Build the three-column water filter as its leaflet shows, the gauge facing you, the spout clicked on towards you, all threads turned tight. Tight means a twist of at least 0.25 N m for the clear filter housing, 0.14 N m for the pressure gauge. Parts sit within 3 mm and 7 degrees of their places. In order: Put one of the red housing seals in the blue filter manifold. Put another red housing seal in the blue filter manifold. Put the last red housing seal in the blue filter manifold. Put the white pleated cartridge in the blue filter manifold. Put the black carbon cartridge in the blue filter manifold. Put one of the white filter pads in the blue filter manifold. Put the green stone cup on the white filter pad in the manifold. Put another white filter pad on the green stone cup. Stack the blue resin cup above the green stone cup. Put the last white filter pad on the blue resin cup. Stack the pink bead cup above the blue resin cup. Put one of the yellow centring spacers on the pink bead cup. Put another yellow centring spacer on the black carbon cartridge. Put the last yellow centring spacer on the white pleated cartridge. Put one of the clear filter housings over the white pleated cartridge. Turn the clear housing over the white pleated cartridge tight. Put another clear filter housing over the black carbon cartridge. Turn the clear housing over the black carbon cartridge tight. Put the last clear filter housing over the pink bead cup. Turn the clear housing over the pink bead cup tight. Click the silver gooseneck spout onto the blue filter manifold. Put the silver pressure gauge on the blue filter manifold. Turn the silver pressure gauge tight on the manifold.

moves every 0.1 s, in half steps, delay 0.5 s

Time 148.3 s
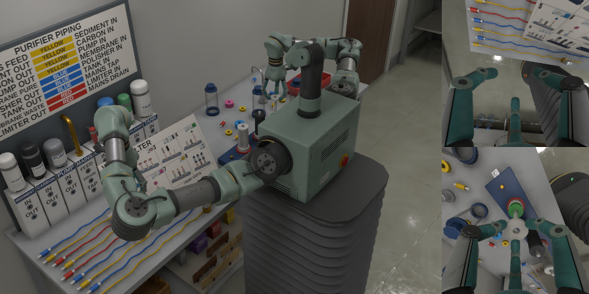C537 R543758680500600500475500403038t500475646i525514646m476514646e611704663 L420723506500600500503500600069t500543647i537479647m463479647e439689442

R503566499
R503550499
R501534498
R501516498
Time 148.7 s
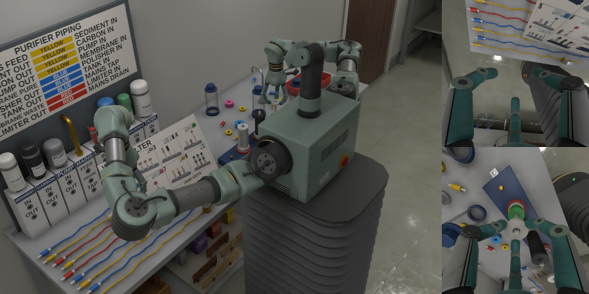C537 R543766680500600500475500403038t500475646i524514646m476514646e611708663 L420723506500600500503500600069t500543647i537479647m463479647e439689442

hold
hold
Rt500504499i494497498m505496499
Rt500501500i498499500m502499500
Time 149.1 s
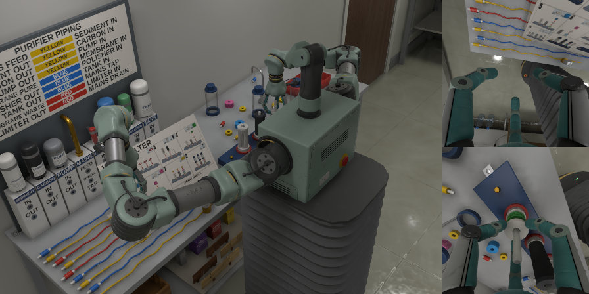C537 R543778680500600500475500403038t500475646i524514646m476514646e611712663 L420723506500600500503500600069t500543647i537479647m463479647e439689442

R503498499t500499500i501500500m499500500
Rt500498500i502501500m498501500
Rt500497500i503502500m497502500
Rt500496500i504502500m496502500
Rt500490500i507504500m493505500
Rt500491500i505503500m495503500
R501496498
Rt500497500
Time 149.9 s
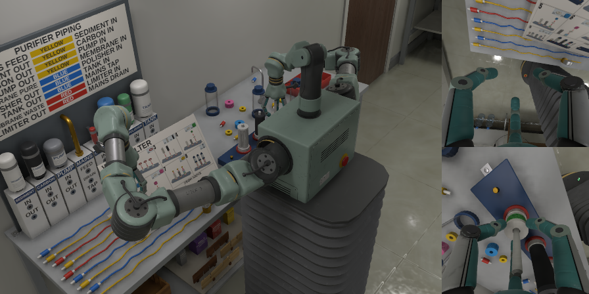C537 R543779680500600500475500403042t500473647i526515646m474515647e611713663 L420723506500600500503500600069t500543647i537479647m463479647e439689442

hold
hold
R501492498
R501476498
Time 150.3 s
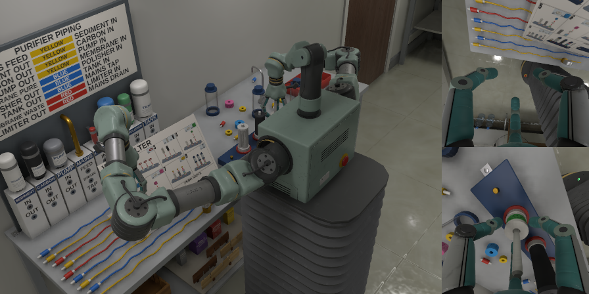C537 R543779680500600500475500403057t500464647i532518647m468519647e611713663 L420723506500600500503500600069t500543647i537479647m463479647e439689442

R501456498
R500426500
R500402500
R489398504
R475410506e468460511
R455438511e443470517
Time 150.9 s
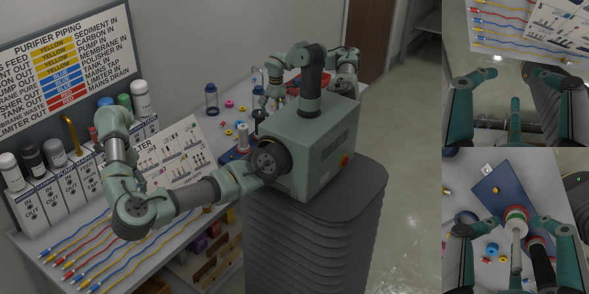C537 R543777680500600500475500403059t500462647i532518647m468519647e611711663 L420723506500600500503500600069t500543647i537479647m463479647e439689442

R435466515e424482514
R416502522e406500519
R400528527
R396548527
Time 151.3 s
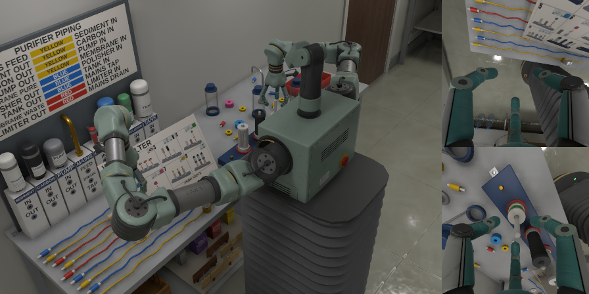C537 R542761681500600500475500403059t500462647i532518647m468519647e609705664 L420723506500600500503500600069t500543647i537479647m463479647e439689442

R398562526
R409578523
R421588522
R441596516
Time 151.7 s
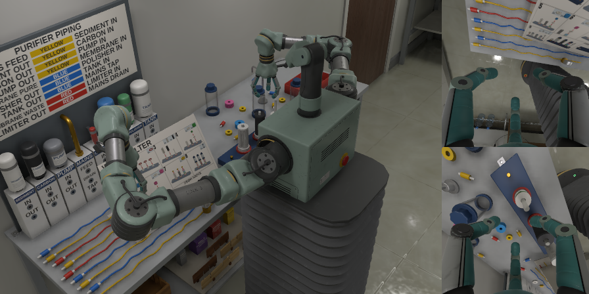C537 R529756684500600500475500403059t500462647i532518647m468519647e594703667 L420723506500600500503500600069t500543647i537479647m463479647e439689442

R462594510
R481576506
R492552503
R500526500
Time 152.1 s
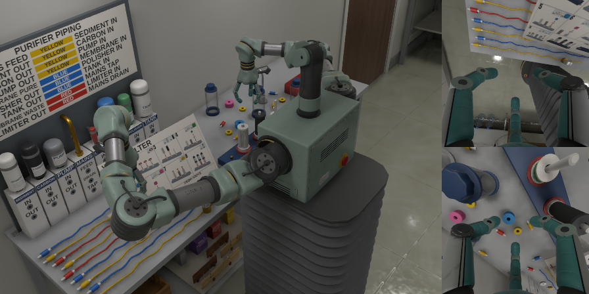C537 R512766689501600499475500403059t500462647i532518647m468519647e579708667 L419723506500600500504500600069t500543647i537479647m463479647e439689442

hold
hold
R503498499
hold
